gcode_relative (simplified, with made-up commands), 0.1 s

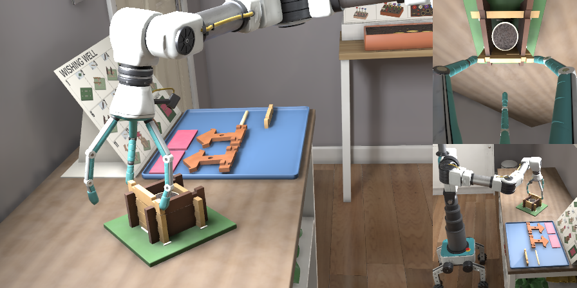R 695 37 903, 17 17 -97, -26 96 12, 129, tips 0 -75 199, 66 40 199, -53 31 201. Base. Camera 315 948 1383, 20 -90 -38, -98 -18 -10

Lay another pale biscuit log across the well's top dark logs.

G91 G1 X0.4 Y0.3 Z-0.5 A0.0 B0.0 C0.0 S113.9
M100 (thumb) 0.0 -1.9 0.0
M100 (index) 1.4 1.6 0.0
